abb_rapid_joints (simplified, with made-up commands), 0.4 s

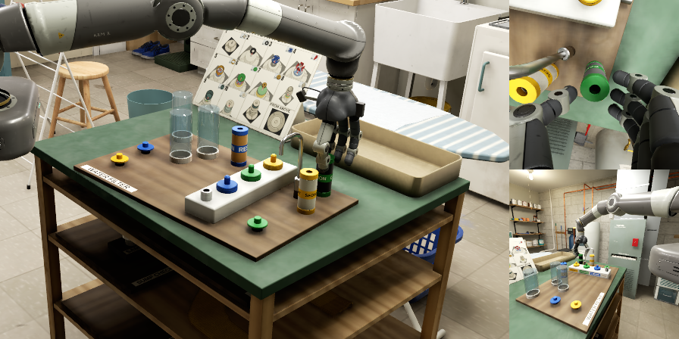R joints -5 74 6 34 -31 86 -62, 821 92 111, -1 0 -100, 70 72 0, 51, tips 0 -39 176, 30 36 178, 0 36 178, -30 36 178. Torso joints 880. Base. Camera 280 -1326 754, 22 88 -41, 97 -22 5
MoveAbsJ [-5.0,74.3,6.3,33.9,-31.2,86.1,-62.4], v10, fine, tool0;
g_MoveTo 51.3;
Set_thumb [0.0,-38.5,175.8];
Set_index [30.3,36.0,178.1];
Set_middle [0.0,36.0,178.1];
Set_ring [-30.3,36.0,178.1];
Set_torso [879.8];
Set_base [0.0,0.0,0.0];

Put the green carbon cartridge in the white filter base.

MoveAbsJ [-5.0,74.9,6.4,34.0,-31.0,85.1,-61.9], v30, fine, tool0;
g_MoveTo 51.7;
Set_thumb [0.0,-39.0,175.9];
Set_index [30.3,36.4,178.2];
Set_middle [0.0,36.4,178.2];
Set_ring [-30.3,36.4,178.2];
Set_base [0.1,0.0,0.0];
